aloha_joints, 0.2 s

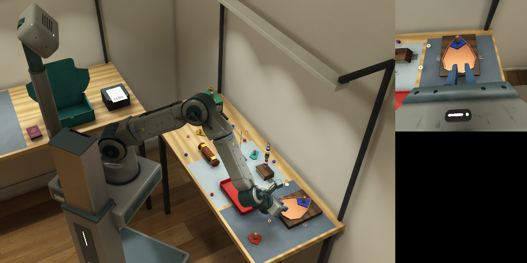R joints 71 53 -24 95 -82 -51 -129, 208 -639 80, 60 -42 -68, -56 -83 1, 17. Torso joints 553. Base. Camera -909 -839 1417, 67 34 -66, 45 -89 0
[1.248, 0.925, -0.423, 1.661, -1.424, -0.888, -2.249, 0.15, 0.553, 0.000, 0.000, 0.000]

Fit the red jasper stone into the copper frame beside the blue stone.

[1.274, 0.856, -0.438, 1.846, -1.287, -0.865, -2.366, 0.15, 0.553, 0.000, 0.000, 0.000]
